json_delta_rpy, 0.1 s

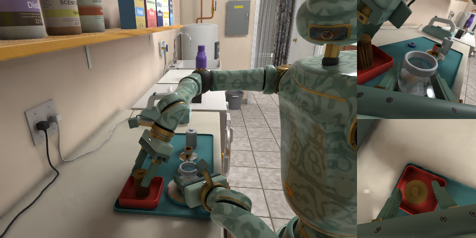R 608 46 74, 46 26 -85, 48 -88 0, 63. L 475 28 54, 41 -89 -21, -91 -42 0, 60. Base. Camera 492 600 470, 1 -92 -38, -100 0 -3

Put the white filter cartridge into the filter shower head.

{"right": {"position": {"x": -1.0, "y": -2.6, "z": 16.3}, "rotation": {"roll": 0.0, "pitch": 0.0, "yaw": -1.4}}, "left": {"grip": 0.49}}
